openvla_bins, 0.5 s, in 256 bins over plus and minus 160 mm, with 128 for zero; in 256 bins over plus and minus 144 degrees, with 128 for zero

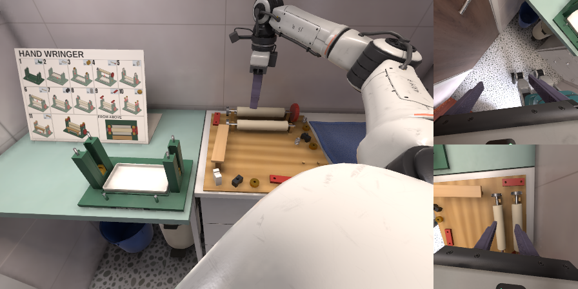R 131 -151 670, 0 75 66, 26 -64 72, 51. L -388 194 19, 0 74 67, 67 -50 55, 128. Base. Head -48 42. Camera 1334, 0 -74 -67

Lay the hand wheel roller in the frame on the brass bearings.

153 125 163 128 121 122 101 128 128 128 128 128 128 255 128 128 128 128 128
